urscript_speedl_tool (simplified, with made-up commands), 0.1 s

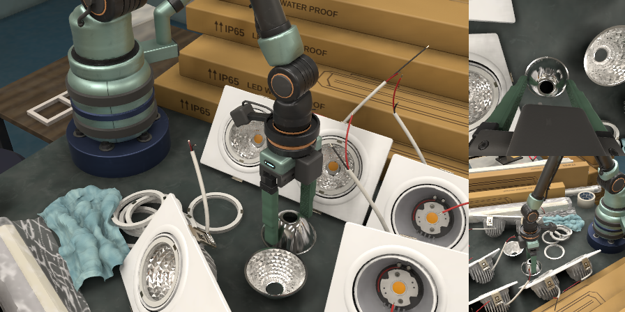R 79 553 544, 4 100 -3, -71 1 -70, 65. Camera 581, 0 62 78, 100 0 0

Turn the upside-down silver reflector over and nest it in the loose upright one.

speedl(in_tool([0.000, 0.000, 0.003, 0.00, 0.00, 0.00]), a=5)
rq_move(56)
